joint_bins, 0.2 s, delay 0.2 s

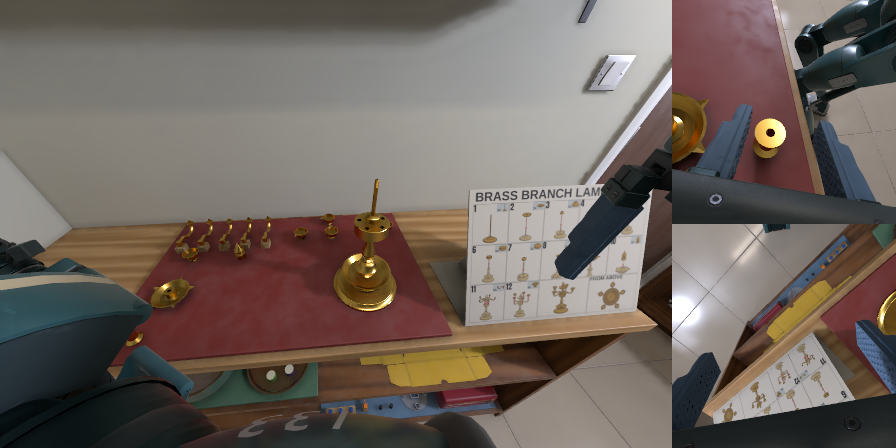R joints 139 43 -100 115 -48 97 -109, 320 -149 343, 0 0 -100, 0 100 0, 110. L joints 83 125 -108 85 -38 98 -125, 119 529 97, 18 -79 -58, -97 -22 1, 51. Torso joints 346. Base. Head 26 37. Camera 107 38 487, 72 35 -60, 44 -90 0

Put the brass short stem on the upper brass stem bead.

128 128 128 128 128 128 128 255 131 124 118 128 128 121 125 117 128 128 128 128 128 128
